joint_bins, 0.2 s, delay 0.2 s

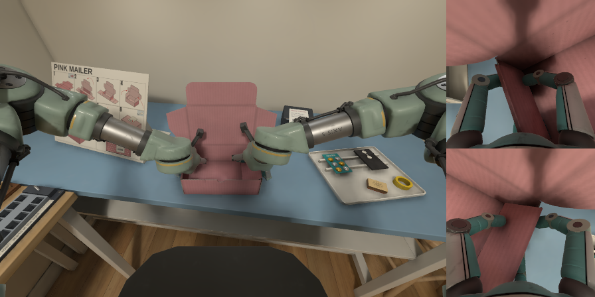R joints 105 28 -114 122 -152 88 -11, 539 -103 43, 60 0 -80, -1 -100 0, 49, tips 0 -35 136, 27 16 135, -27 16 135. L joints 107 25 -125 119 -157 81 -3, 560 119 16, 65 4 -76, 1 -100 -4, 3, tips 0 11 131, 6 -7 131, -6 -7 131. Torso joints 214. Base. Head 0 41. Camera 107 0 478, 75 0 -66, 0 -100 0

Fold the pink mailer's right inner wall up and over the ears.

126 128 126 127 122 127 130 40 128 139 120 120 123 122 136 124 123 128 128 128 128 128 128 128 9 128 128 128 128 128 128 128 128 128 128 128 128 128 128 128
